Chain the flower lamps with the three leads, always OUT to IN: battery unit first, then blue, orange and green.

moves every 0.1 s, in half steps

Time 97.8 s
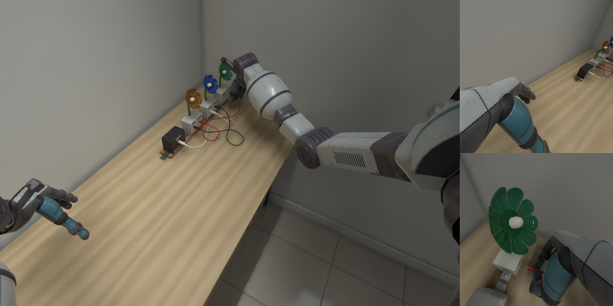C547 R509687517462592490550530582000t525544633i527568636m509556577e577654405 L405655336545588513561480423119t522514652i530370654m506370654e446606206

hold
hold
hold
R501502502
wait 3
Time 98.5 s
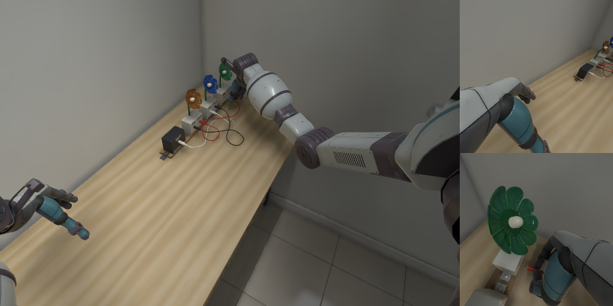C547 R509688518462592490550530582000t525544633i527568636m509556577e577654405 L405655336545588513561480423119t522514652i530370654m506370654e446606206

R494498502499502498500
R489496505498504497500
R487496506
R489500505
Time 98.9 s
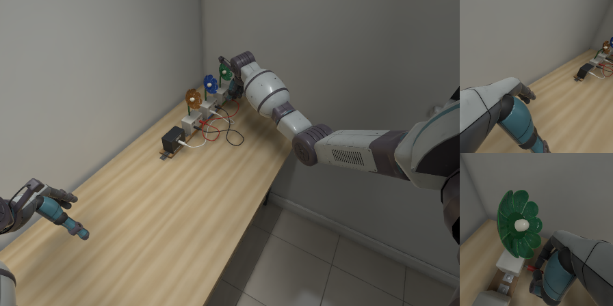C547 R507687519463592489551530580000t525544633i527568636m509556577e575652406 L404655336545588513561480423119t522514652i530370654m506370654e446606206

R493500504
R493500504
R495500503
R492500503
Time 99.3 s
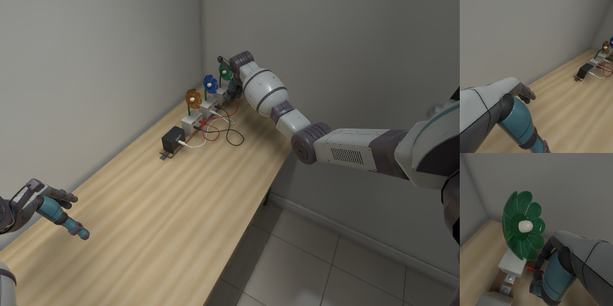C547 R506687519463592489551530580000t524543633i527568636m509556577e574651407 L405655336545588513561480423119t522514652i530370654m506370654e446606206

R492500503t502509496i502491495m500500501
R489500502t502511495i502489494
Rt503513494i503487493
R491500504t503514493i503486492
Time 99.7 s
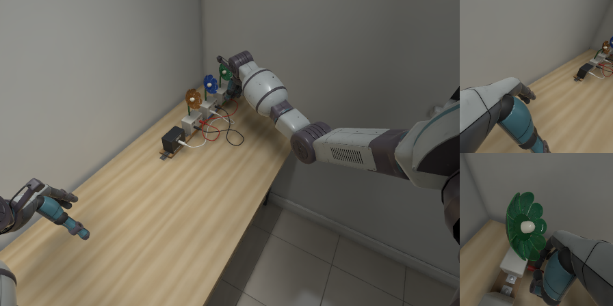C547 R506687520463592490552530580000t524544633i531569636m509556578e573650407 L405655336545588513561480423119t522514652i530370654m506370654e446606206

Rt503516492i502484490
R488498501t503516491i500482488
hold
R491500501t505516491
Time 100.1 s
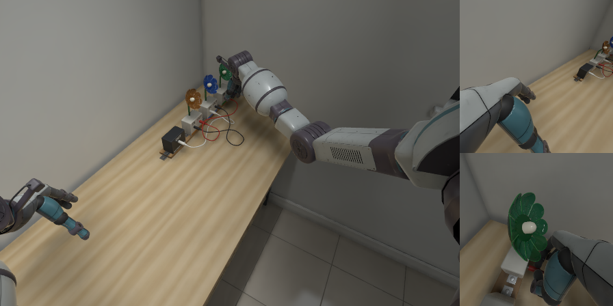C547 R505687520463592490552530580000t523544633i528568636m509556578e573650407 L405655336545588513561480423119t522514652i530370654m506370654e446606206

R489500502
hold
R488500503
hold
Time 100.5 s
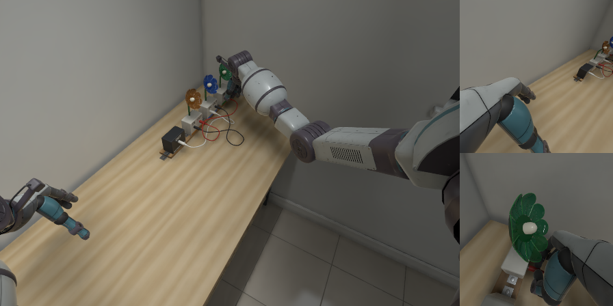C547 R505687520463592490552530580000t523545632i528569636m509556578e573649407 L405655336545588513561480423119t522514652i530370654m506370654e446606206

R487500502
R487502502
R488500503
R489500502
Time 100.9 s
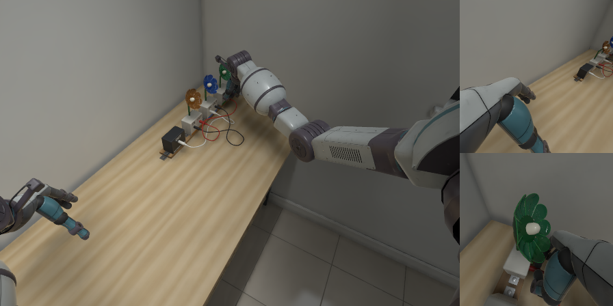C547 R504687520463592490552530580000t523544632i528568636m509556578e572649407 L405655336545588513561480423119t522514652i530370654m506370654e446606206

R489500502
R488500503
R486500504
hold
R485498503t504516491
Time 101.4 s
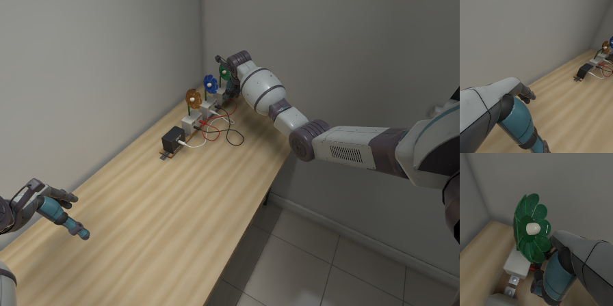C547 R504687520463592490552530580000t523544632i528568636m509556578e572648408 L405655336545588513561480423119t522514652i530370654m506370654e446606206

hold
R489498502
R494498499
R497500499
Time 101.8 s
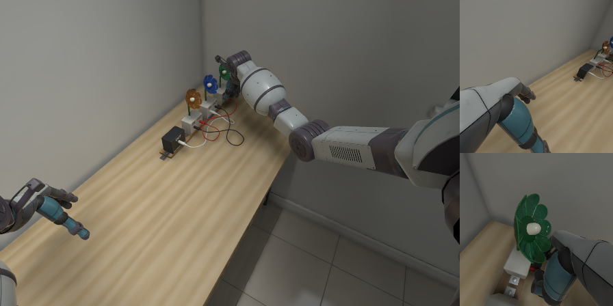C547 R504687520463592490552530580000t522545632i528569636m509556578e572649407 L405655336545588513561480423119t522514652i530370654m506370654e446606206

R499500498
R499498498
R499498498
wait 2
R497498499t502508496i501491495
Rt499500500i500499500
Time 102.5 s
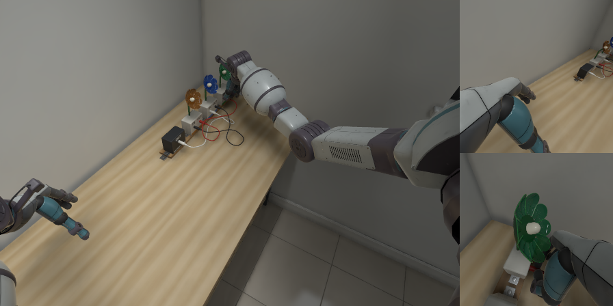C547 R504687520463592490552530580000t523544632i528568636m509556578e572649407 L405655336545588513561480423119t522514652i530370654m506370654e446606206

Rt500499500i500501500
Rt500499500
Rt500499500i500501500
Rt500498500
Rt500495500i500505499m500500501
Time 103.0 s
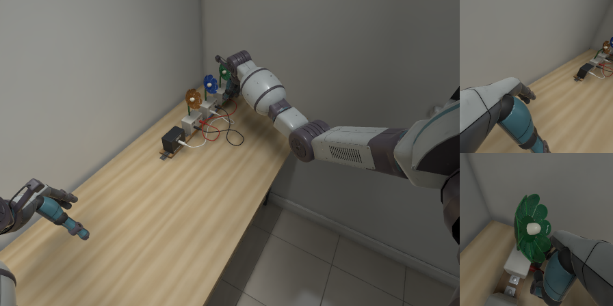C547 R504687520463592490551530580001t523542633i528571637m509556578e572649407 L405655336545588513561480423119t522514652i530370654m506370654e446606206

Rt501492501i499511499m500499506
Rt501492500i498513498m500498509
Rt501495500i498507499m500498509
Rt501499500i499501500m500500507
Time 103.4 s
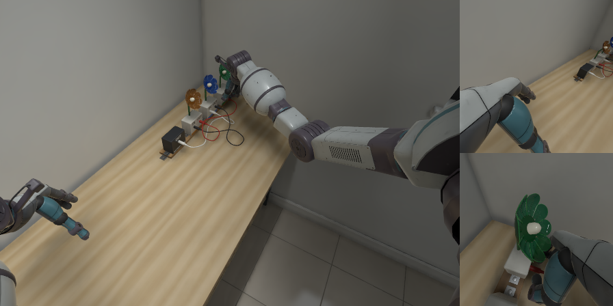C547 R504687520463592490551530580014t524534633i526583635m509554588e572649407 L405655336545588513561480423119t522514652i530370654m506370654e446606206

Rm500500505
Rm500500504
hold
hold
R512484499
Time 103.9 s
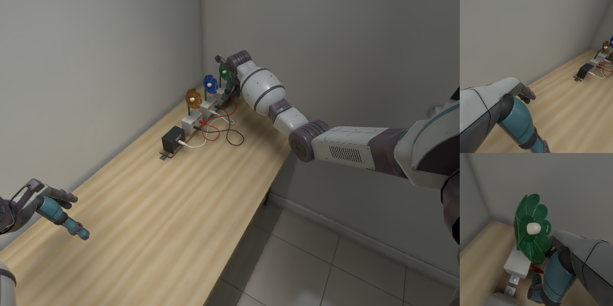C547 R504687520463592490551530580013t524535633i526581635m509554593e572649407 L405655336545588513561480423119t522514652i530370654m506370654e446606206

R525470498
R539462493
R548468485
R563468475
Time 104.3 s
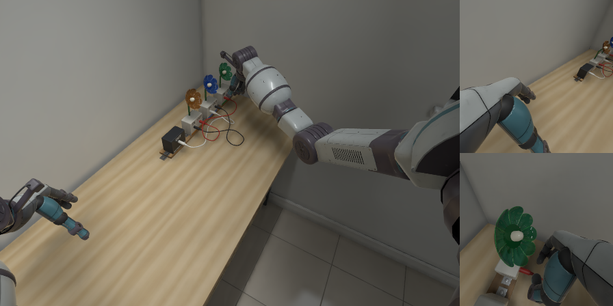C547 R510681519463592490552529580013t524535633i526581635m509554593e577652407 L405655336545588513561480423119t522514652i530370654m506370654e446606206

R573468466e562536488
R578462462
R576456462
R563460465
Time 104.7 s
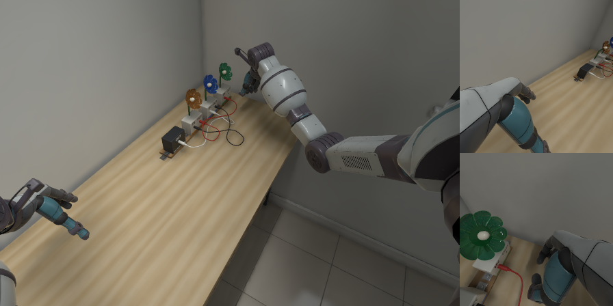C547 R525673512463592491552529581013t524535633i526581635m509554593e589659404 L405655336545588513561480423119t522514652i530370654m506370654e446606206

R547468473
R526484485
hold
hold
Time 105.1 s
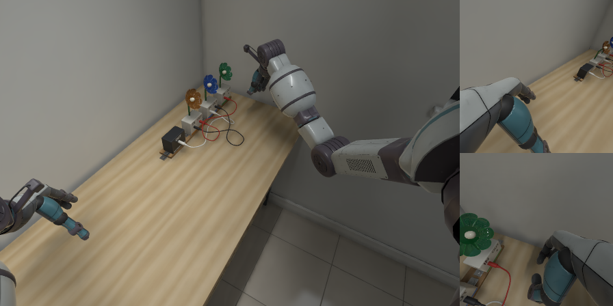C547 R532669508463592490551529581013t524535633i526581635m509554593e593661402 L405655336545588513561480423119t522514652i530370654m506370654e446606206

hold
R500498500
hold
hold
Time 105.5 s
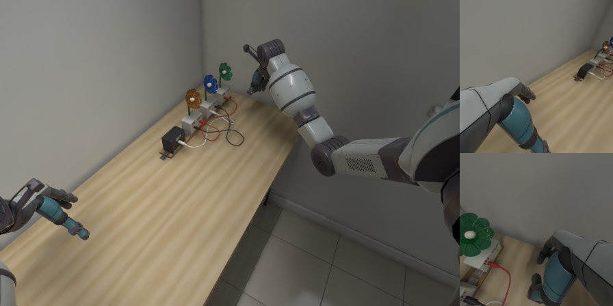C547 R532669508463592490551530581013t524535633i526581635m509554593e593661403 L405655336545588513561480423119t522514652i530370654m506370654e446606206

hold
R500500500
hold
hold
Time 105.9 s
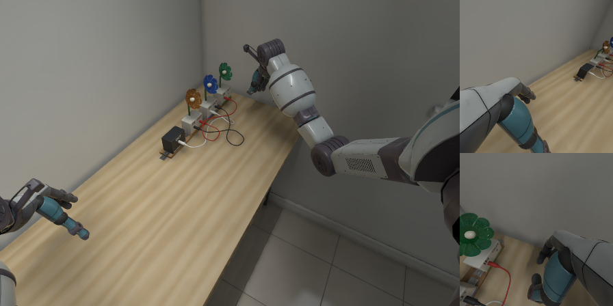C547 R532669508463592490551530581013t524535633i526581635m509554593e593661403 L405655336545588513561480423119t522514652i530370654m506370654e446606206

hold
hold
hold
hold
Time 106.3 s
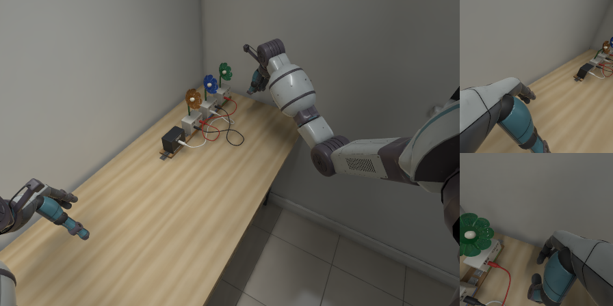C547 R532669508463592490551530581013t524535633i526581635m509554593e593661403 L405655336545588513561480423119t522514652i530370654m506370654e446606206

done
